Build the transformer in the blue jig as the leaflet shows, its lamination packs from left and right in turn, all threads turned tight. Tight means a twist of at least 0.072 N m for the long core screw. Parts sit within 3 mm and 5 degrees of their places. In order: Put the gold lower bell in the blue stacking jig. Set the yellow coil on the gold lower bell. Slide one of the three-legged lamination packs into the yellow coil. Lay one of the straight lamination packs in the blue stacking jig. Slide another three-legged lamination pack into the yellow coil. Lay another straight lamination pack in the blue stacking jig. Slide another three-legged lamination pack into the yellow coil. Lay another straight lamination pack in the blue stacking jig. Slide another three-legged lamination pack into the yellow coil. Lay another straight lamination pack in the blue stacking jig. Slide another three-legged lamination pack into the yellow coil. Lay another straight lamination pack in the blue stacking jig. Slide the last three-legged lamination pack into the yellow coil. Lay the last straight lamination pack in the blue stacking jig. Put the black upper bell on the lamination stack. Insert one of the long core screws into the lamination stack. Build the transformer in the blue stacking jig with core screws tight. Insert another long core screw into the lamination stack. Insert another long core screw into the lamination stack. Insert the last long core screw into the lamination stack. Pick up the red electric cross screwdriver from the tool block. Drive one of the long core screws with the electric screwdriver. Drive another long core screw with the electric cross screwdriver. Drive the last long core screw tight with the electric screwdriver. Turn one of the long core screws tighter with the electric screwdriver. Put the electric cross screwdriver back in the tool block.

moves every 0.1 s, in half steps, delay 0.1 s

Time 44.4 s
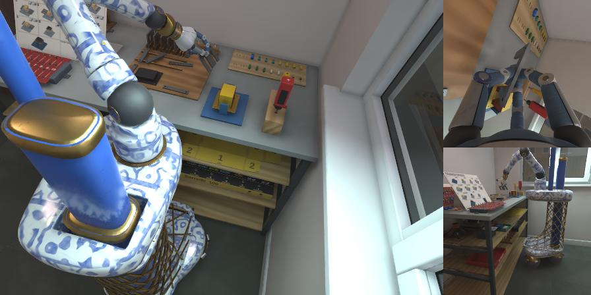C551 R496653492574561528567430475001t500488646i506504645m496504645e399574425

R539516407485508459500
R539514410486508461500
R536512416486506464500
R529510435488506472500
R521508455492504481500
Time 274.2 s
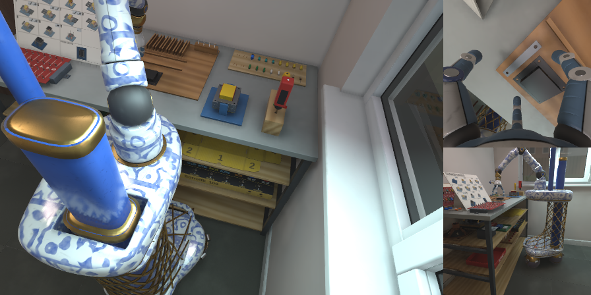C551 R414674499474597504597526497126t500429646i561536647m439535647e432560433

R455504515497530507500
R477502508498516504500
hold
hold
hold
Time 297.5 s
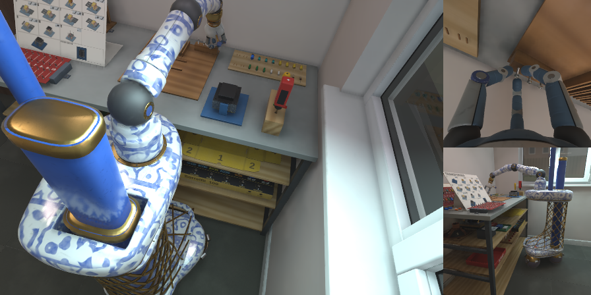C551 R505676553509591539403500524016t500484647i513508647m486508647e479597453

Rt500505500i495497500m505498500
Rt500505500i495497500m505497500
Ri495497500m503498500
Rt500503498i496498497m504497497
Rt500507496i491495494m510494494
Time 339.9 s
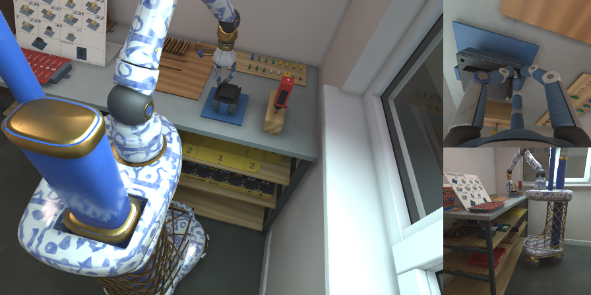C551 R512669473500600500547500588014t500485647i513507647m487508647e472555425

R503500493
R508500497
hold
hold
R500500500
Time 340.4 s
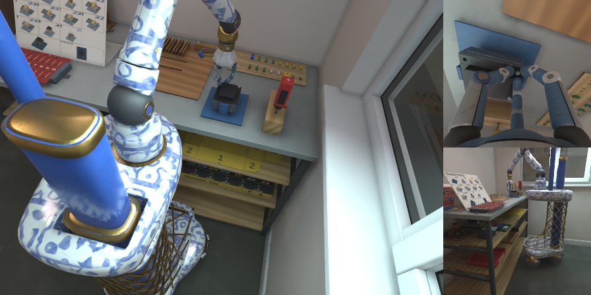C551 R513669472500600500547500588014t500485647i513507647m487508647e472554425

hold
Rt500498500i502501500m498501500
Rt500497500
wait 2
R500498500
R500488500
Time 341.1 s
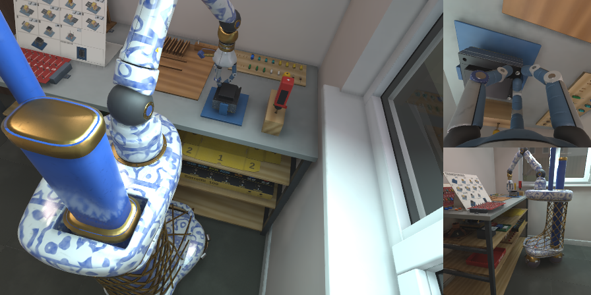C551 R513669472500600500547500588019t500482647i515508647m485509647e472554425

R500478500
R500474500
R500474500
R500484500
hold
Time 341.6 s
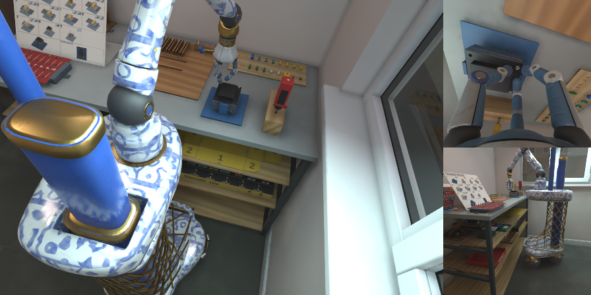C551 R513664472500600500547500588019t500482647i515508647m485509647e471552423

hold
R500484500
R498470504500498500500
R494474516502490499500
R489490534503478498500
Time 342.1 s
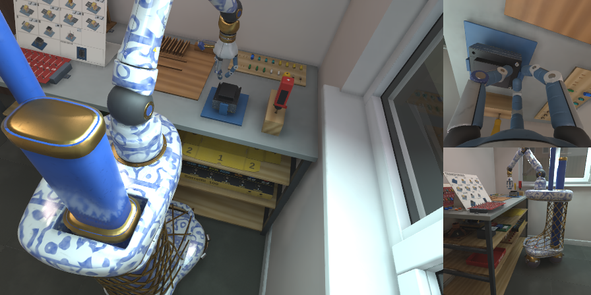C551 R513660473500600500544500590019t500482647i515508647m485509647e470551421

R480502561507464496500
R473506583509450492500
R464510598512440490500
R462512606515434490500
R463512611515432490500
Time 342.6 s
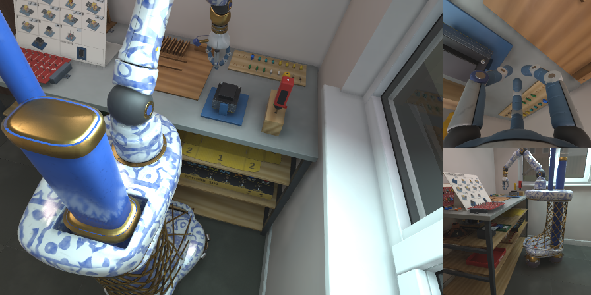C551 R506661495504599510500490600019t500482647i515508647m485509647e470556428

R463512611514432488500
R460512610513432487500
R461512612513432484500
R463512611513434480500
R463512611512434478500
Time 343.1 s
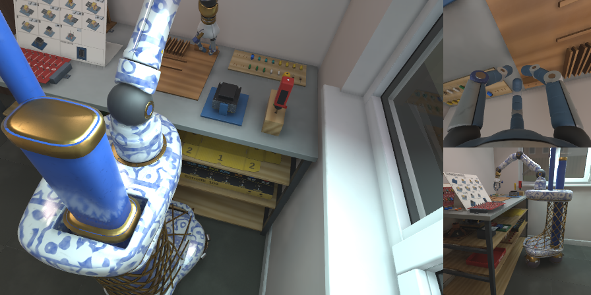C551 R496665524507597523442486580019t500482647i515508647m485509647e470568440

R461512612511434476500
R463512611512436475500
R465512602512440478500
R468510593511444481500
R478508572509458485500
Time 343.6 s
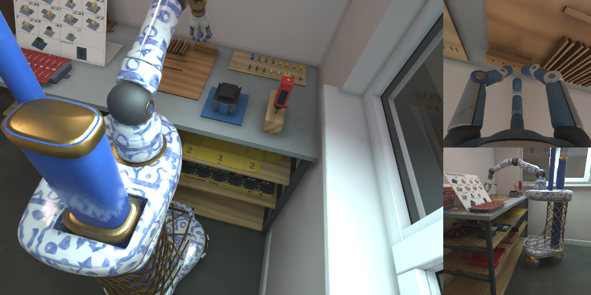C551 R487667552509593535407496536019t500482647i515508647m485509647e469587452

R484506549507472488500
R492502524506486494500
R498500508503494498500
hold
hold
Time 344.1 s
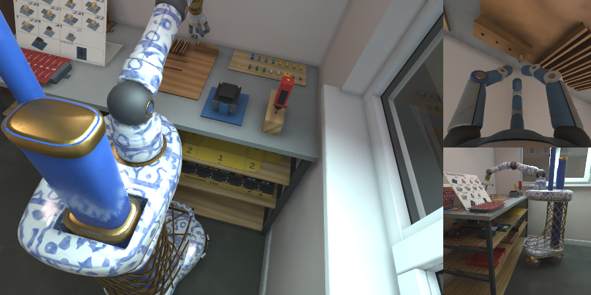C551 R485668558509591539403500523019t500482647i515508647m485509647e468593455

R502512499
R502524499
R502532499
R500534500
R500528500
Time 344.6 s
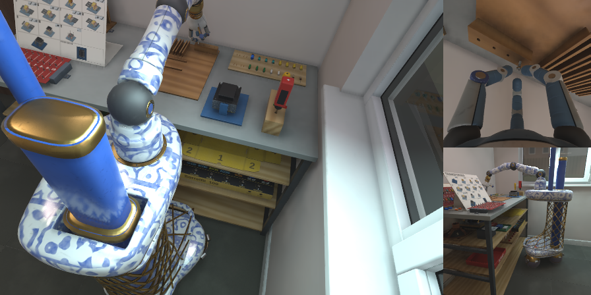C551 R485674558509591539403500523019t500482647i515508647m485509647e468596456

R500520500
R500512500
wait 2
Ri501501501
Rt500504500i499499501m503498500
Rt500506500i497498501m505497500
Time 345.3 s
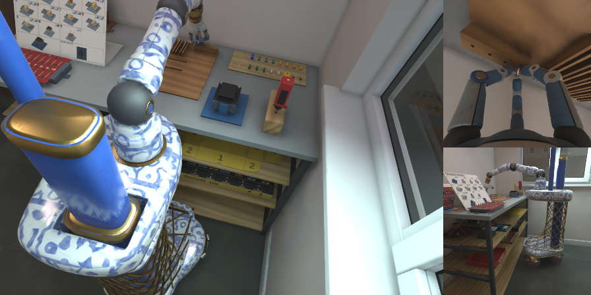C551 R485677558509591540403500523018t500482647i514508646m485509647e468597456

Rt500506500i496498501m505497500
Rt500506499i496497500m506497499
Rt500506500i495497500m506497500
Rt500505500i495497500m505497500
Rt500502498i496498497m504498497
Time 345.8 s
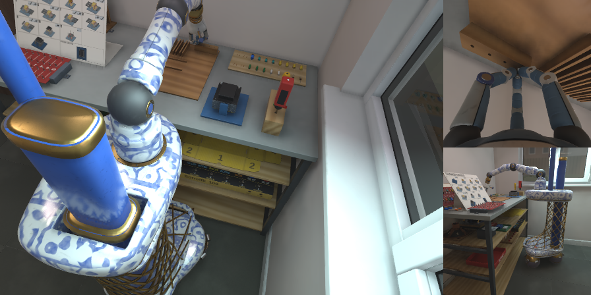C551 R485677558509591540403500523004t500491647i509506647m491505648e468597456

Rt500506496i492495494m509495493
Rt500510494i487492491m514492490
Rt500510494
Rt500508495i492494495m509494494
hold
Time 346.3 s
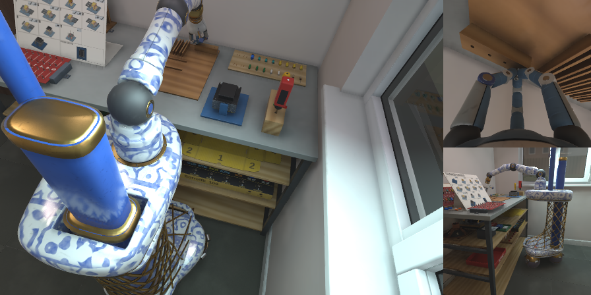C551 R485677558509591539403500523000t500492646i506505645m494504646e468598456

Ri493493495
hold
hold
hold
hold
R502496499
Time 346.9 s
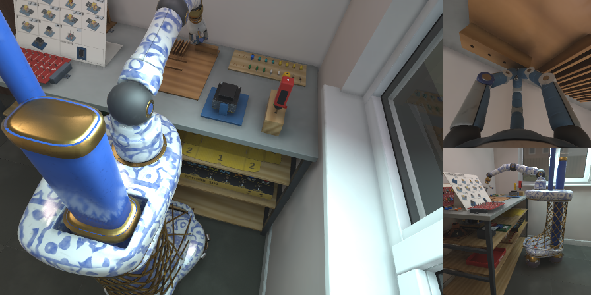C551 R485677558509591539403500523000t500491646i506504645m494503646e468597456

hold
R500498500
hold
Rt500509495i494492495m508494494
R500498500t500507496i495493497m507494495
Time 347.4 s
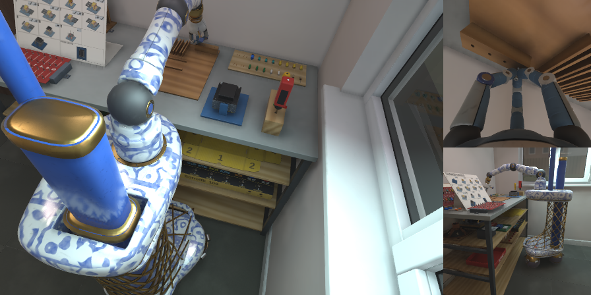C551 R485677558509591539403500523000t500491646i506504645m494503646e468597456

R500484500t500506497i497495498m504496496
R500468500t500505498i499496499m503497498
R501454494t500504498i499497499m502498498
R502450489m501498499
R506460470497502502500t500503499i500498500
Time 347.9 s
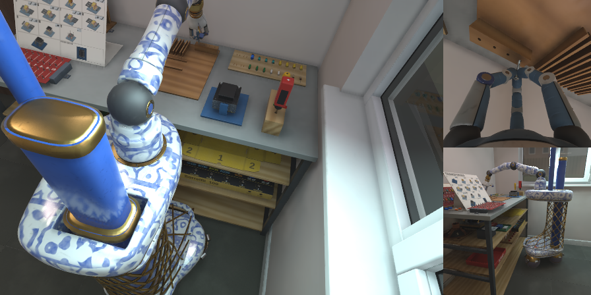C551 R485669557509591540403500523001t500491646i508504646m494503645e468592454

R511478445492504503500t500503499m500499500
R520486415491506504500
R524486391489508505500
R527484377486508504500t500502499i498498499e509410437
R528484371484508505500
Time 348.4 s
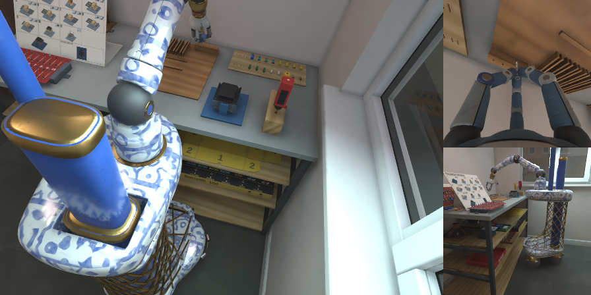C551 R490664535508594532404499528001t500491646i509504647m493503646e471571442

R528484371484508505500
R528484371484508505500
R529484370482508505500m500501500
R529484370482508505500
R529486373484508505500
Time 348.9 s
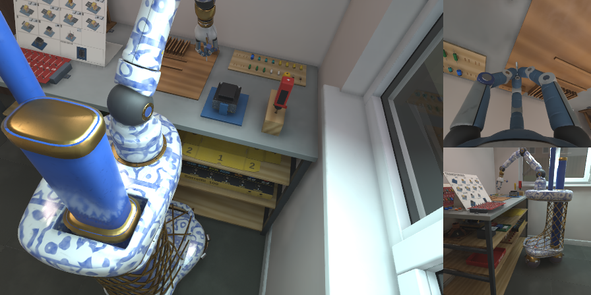C551 R496660504506598521406499535002t500491646i509505647m493503646e473556427

R529486373484508505500
R528484371484508505500
R528484371483508507500
R529484373483508507500m502499499
R528486379484508505500
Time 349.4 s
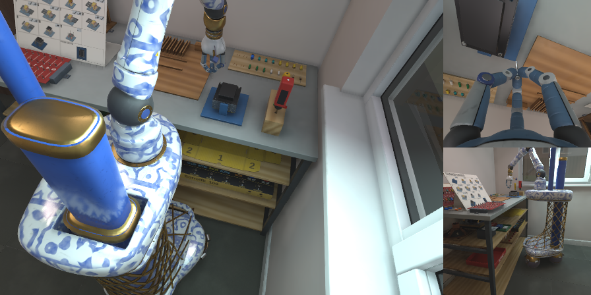C551 R503657471503600509409499542002t500491646i509505647m492504646e473545409

R523492396486508504500
R518500419489506502500
R513514451492502503500
R507526474
R503520491
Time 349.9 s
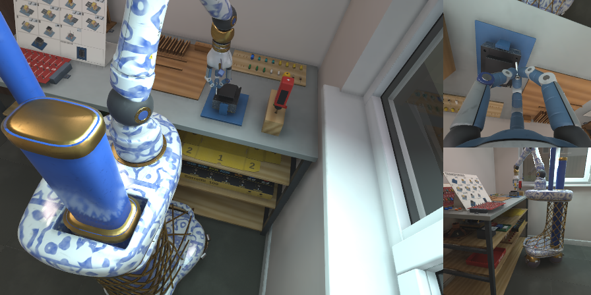C551 R507658449500600501411499546002t500491646i509505647m493504646e471542400

R501508497497502499500
R500500500
hold
hold
hold
R501502502504500502500m502499499
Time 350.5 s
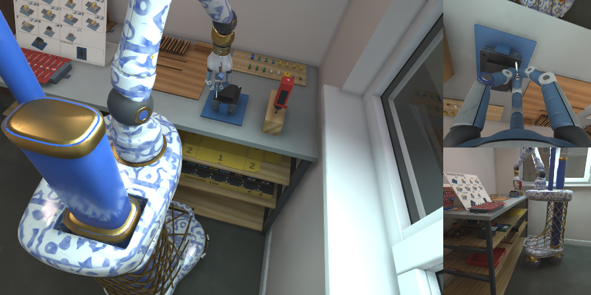C551 R508659449500600499412500547002t500491646i509505647m493504646e472542400

R502506503507500507500i497498498
R504508502508498509500t500503499m502498499
R504508502507498507500
R501504502503500505500
hold
